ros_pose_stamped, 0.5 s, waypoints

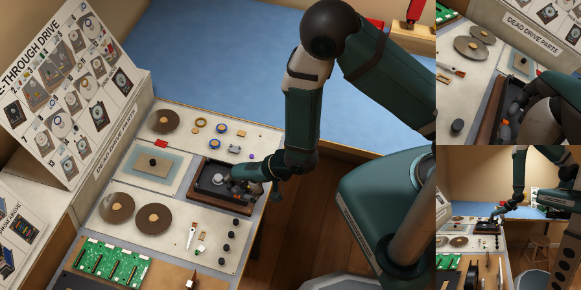R 302 337 51, -7 14 -99, 76 65 4, 7, tips 17 31 107, 18 63 108, 7 43 70. Base. Camera -340 606 1145, 59 -19 -79, -31 -95 0
pose: {position: {x: 0.3020, y: 0.3369, z: 0.0512}, orientation: {x: -0.416, y: -0.906, z: -0.050, w: 0.060}}
gripper: {position: 0.0069}
thumb: {thumb_x: 0.0173, thumb_y: 0.0312, thumb_z: 0.1070}
index: {index_x: 0.0177, index_y: 0.0629, index_z: 0.1078}
middle: {middle_x: 0.0066, middle_y: 0.0433, middle_z: 0.0703}
base: {forward: 0.0000, left: 0.0000, turn_left: 0.000}

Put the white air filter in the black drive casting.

pose: {position: {x: 0.2259, y: 0.4473, z: 0.0239}, orientation: {x: -0.480, y: -0.820, z: -0.177, w: 0.256}}
gripper: {position: 0.0097}
thumb: {thumb_x: 0.0173, thumb_y: 0.0300, thumb_z: 0.1074}
index: {index_x: 0.0172, index_y: 0.0652, index_z: 0.1078}
middle: {middle_x: 0.0066, middle_y: 0.0433, middle_z: 0.0746}
base: {forward: 0.0002, left: 0.0000, turn_left: 0.000}
